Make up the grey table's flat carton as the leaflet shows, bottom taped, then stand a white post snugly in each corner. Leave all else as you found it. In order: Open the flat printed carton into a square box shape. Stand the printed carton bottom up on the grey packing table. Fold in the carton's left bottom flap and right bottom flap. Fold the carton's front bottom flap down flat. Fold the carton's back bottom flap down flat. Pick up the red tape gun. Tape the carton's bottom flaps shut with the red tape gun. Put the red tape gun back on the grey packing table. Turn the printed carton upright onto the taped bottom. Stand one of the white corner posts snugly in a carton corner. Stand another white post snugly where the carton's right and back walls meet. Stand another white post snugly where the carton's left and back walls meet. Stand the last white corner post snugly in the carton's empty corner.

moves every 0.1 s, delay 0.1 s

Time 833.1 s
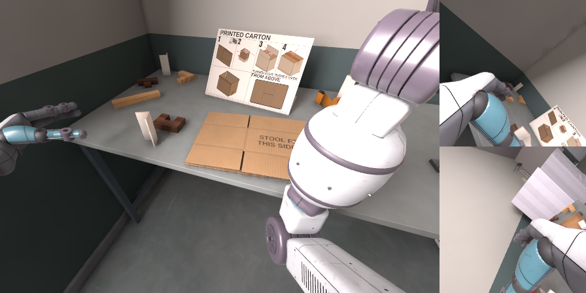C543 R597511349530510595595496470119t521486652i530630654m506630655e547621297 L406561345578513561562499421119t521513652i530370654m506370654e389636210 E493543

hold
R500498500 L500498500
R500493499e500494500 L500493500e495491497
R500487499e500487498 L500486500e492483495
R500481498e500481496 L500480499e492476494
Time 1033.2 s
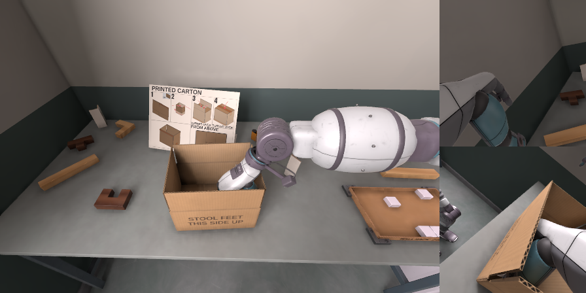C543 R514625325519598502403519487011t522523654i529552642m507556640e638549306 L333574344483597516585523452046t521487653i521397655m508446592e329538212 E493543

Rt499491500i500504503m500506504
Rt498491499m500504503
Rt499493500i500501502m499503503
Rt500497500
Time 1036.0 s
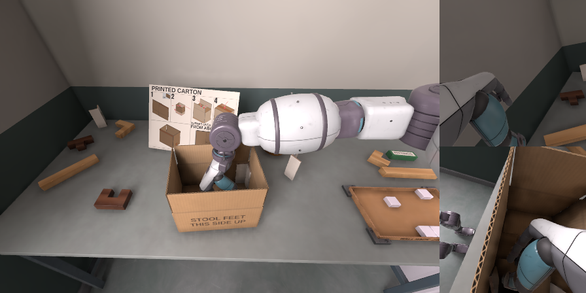C543 R506631326551581471419556514023t522527654i529569654m506571654e610545326 L333574344483597516585523452046t521487653i521397655m508446592e329538212 E493543

R509518497
R514508496
R516499496
R515496496
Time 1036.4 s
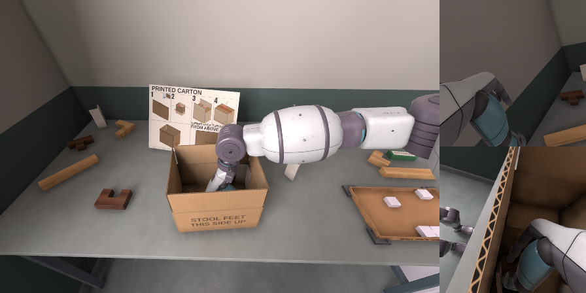C543 R511637325551581471418556514023t522527654i529569654m506571654e613550324 L333574344483597516585523452046t521487653i521397655m508446592e329538212 E493543

R514493496
R513493497
R510494498
R508495498
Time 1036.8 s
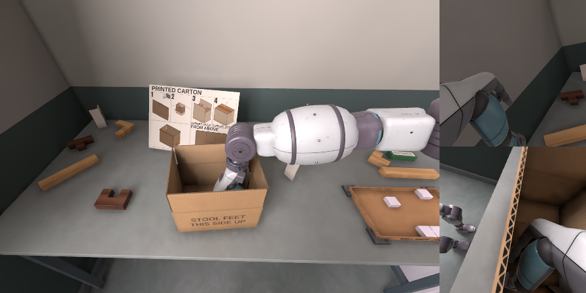C543 R516635323550582472418556514023t522527654i529569654m506571654e619548321 L333574344483597516585523452046t521487653i521397655m508446592e329538212 E493543

R505496497
R502497495
R500497495
R500497495
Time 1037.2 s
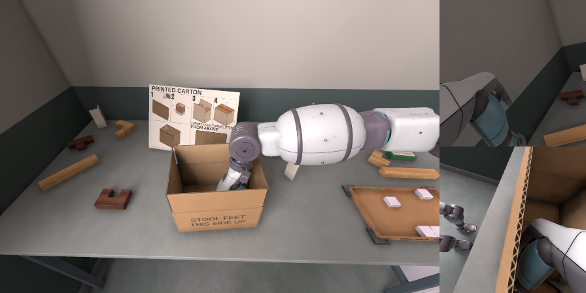C543 R518633322551581472418556514022t522527654i529569654m506571654e622547319 L333574344483597516585523452046t521487653i521397655m508446592e329538212 E493543

Rt500499500
Rt499498500
R500500500
hold
Rt499500500
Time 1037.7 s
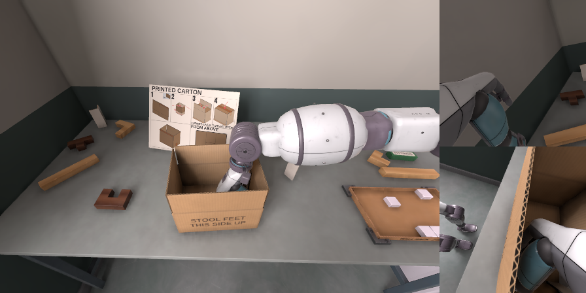C543 R518632321551581471418556514023t522526653i529569654m506571654e622547319 L333574344483597516585523452046t521487653i521397655m508446592e329538212 E493543

R499499500t500501500
R496495503t500502500e495494504
R492489507t501501500
R491476508
R493465506
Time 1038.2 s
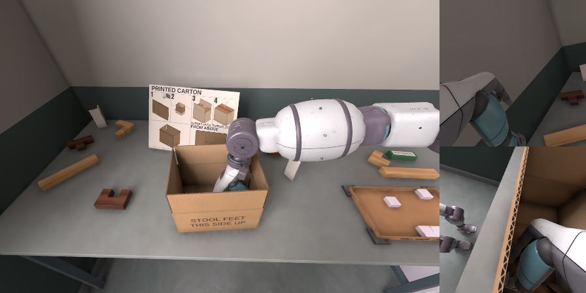C543 R516629323551581471418556514022t522528653i529569654m506571654e620545320 L333574344483597516585523452046t521487653i521397655m508446592e329538212 E493543

R495455504e499477502
R496451504e498474502
R496448504e496474502
R496450504e498476501
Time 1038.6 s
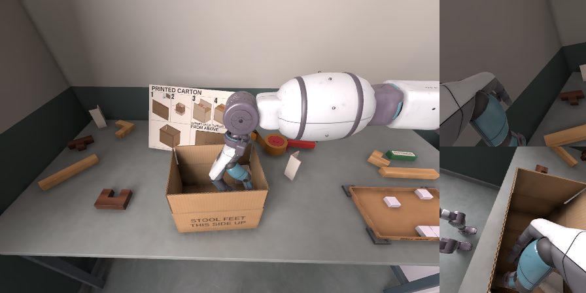C543 R514610325550582472418555514022t522528653i529569654m506571654e620537322 L333574344483597516585523452046t521487653i521397655m508446592e329538212 E493543

R495450504e495477502
R496449504e496476501
R496449504e494474501
R496452504
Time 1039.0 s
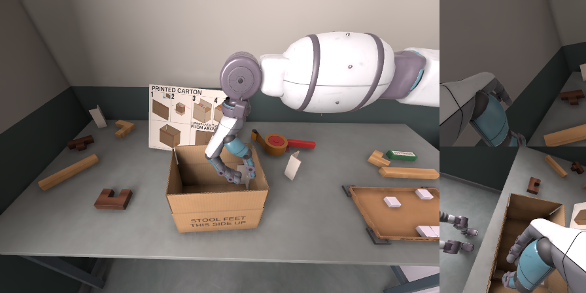C543 R512589326550582472418555514022t522528653i529569654m506571654e619527322 L333574344483597516585523452046t521487653i521397655m508446592e329538212 E493543

R497471501
R499489501
hold
hold
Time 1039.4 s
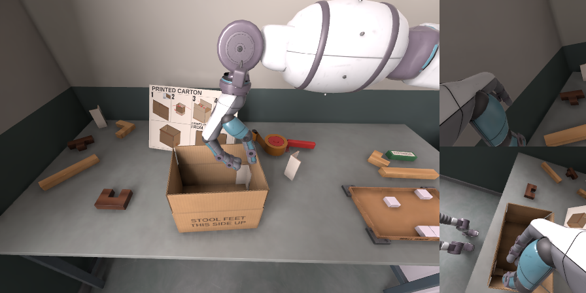C543 R511579327550582471418556514022t522528653i529569654m506571654e617521322 L333574344483597516585523452046t521487653i521397655m508446592e329538213 E493543

B500500499
B500502494
B499506483
B499511469
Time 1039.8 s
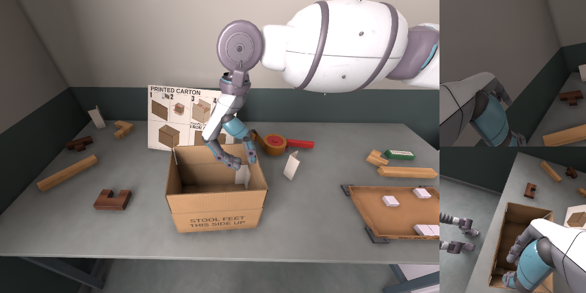C543 R511579327550581471418556514022t522528653i529569654m506571654e617521323 L333574344483597516585523452046t521487653i521397655m508446592e329538212 E493543

B498515456
B498518445
B498521436
B498524429
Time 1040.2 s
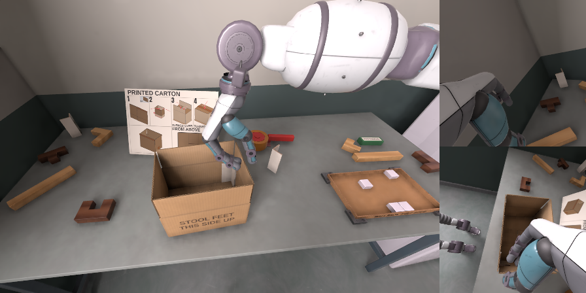C543 R511579327551581471418556514022t522528653i529569654m506571654e615521325 L333574344483597516585522452046t521487653i521397655m508446592e330538209 E493543

B498526424
B498527421
B498527420
B498527422
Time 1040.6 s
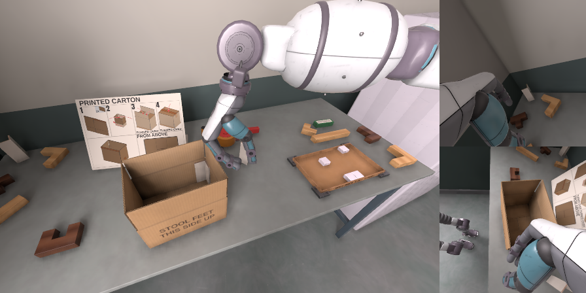C543 R511579327550581471418556514022t522528653i529569654m506571654e615521326 L333574344483597516585522452046t521487653i521397655m508446592e330538208 E493543

B498525425
B499523431
B499521439
B498517449
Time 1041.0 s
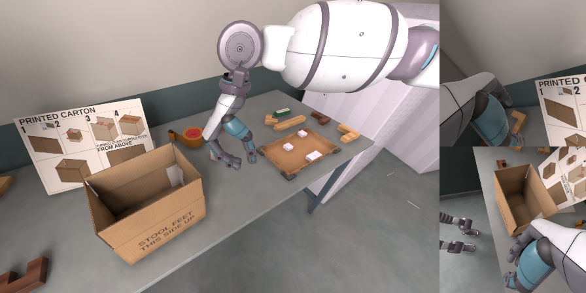C543 R511579327550581471418556514022t522528653i529569654m506571654e616521325 L333574344483597515585522452046t521487653i521397655m508446592e330538209 E493543

B498513461
B499509473
B500505486
hold
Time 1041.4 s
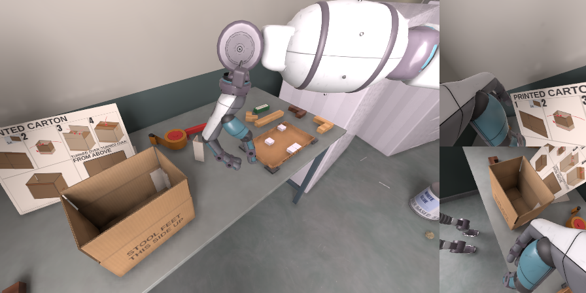C543 R511579327550581471418556514022t522528653i529569654m506571654e617521323 L333574344483597516585523452046t521487653i521397655m508446592e329538212 E493543

hold
hold
hold
E503501
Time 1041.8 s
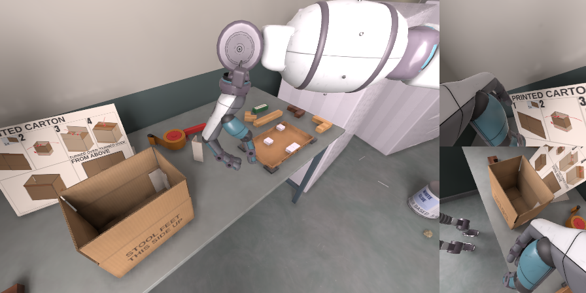C543 R511579327550581471418556514022t522528653i529569654m506571654e617521322 L333574344483597516585523452046t521487653i521397655m508446592e329538212 E493543

E521504
E552510
E586516
E610521
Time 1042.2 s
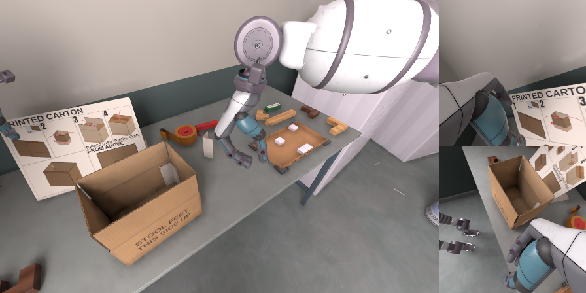C544 R522578326547581466420556523022t522528653i529569654m506571654e627520308 L347574362485597518579523442046t521487653i521397655m508446592e328538232 E500544

E617522
E603520
E572514
hold
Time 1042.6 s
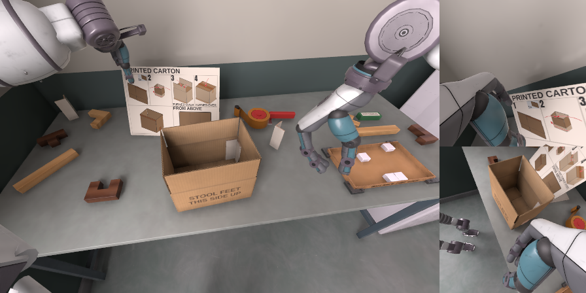C549 R562577307527581449439556556022t522528653i529569654m506571654e648519245 L421572418494597522545523414046t521487653i521397655m508446592e346536309 E526549

hold
hold
hold
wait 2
R503504512502507500500t500507500i501506501m500507501
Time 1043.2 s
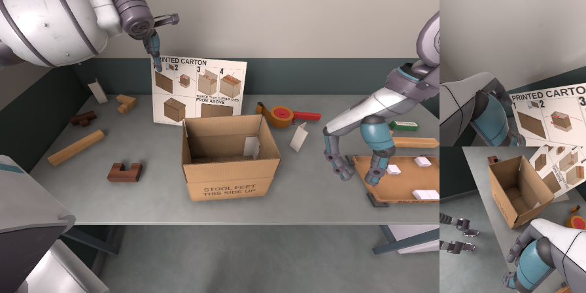C550 R569576301522581446444556562022t522528653i529569654m506571654e649518232 L439572424496597523537523410046t521487653i521397655m508446592e354536323 E531550

R507508524504515500500t499507500i500512501m500511501
R508510529505518500500t499502500i500515500m500513500
R509509529505518500500t499497500i500511500m500509500
R508508529505519500500e500501501
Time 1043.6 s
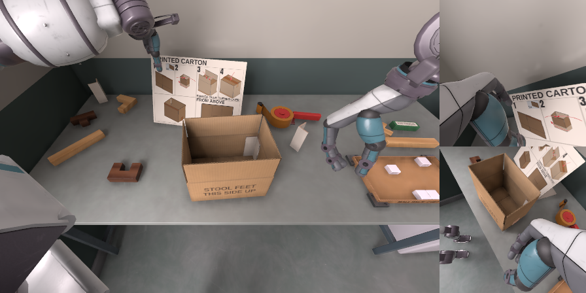C550 R570579309513584447455553572027t521533653i530580655m506581655e649520232 L439572424496597523537523410046t521487653i521397655m508446592e354536323 E531550

R508507529505519500500t500498500e500499501
R508505529505519499500e499498503
R508504529505518499500
R508501529506518498500
